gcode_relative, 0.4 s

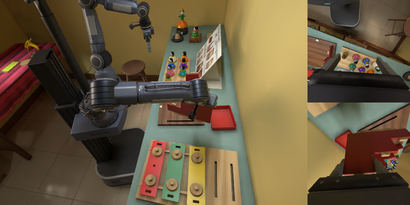R 589 -293 1048, 33 46 -83, -82 58 0, 78. L 381 249 1082, 0 0 -100, 0 100 0, 110. Base. Camera 361 -833 1670, -1 69 -72, 99 -11 -12

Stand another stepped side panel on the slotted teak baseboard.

T1 G91 G1 X-13.2 Y62.1 Z-30.0 A0.2 B0.0 C16.4 S66.3
T2 G91 G1 X0.0 Y0.4 Z-0.1
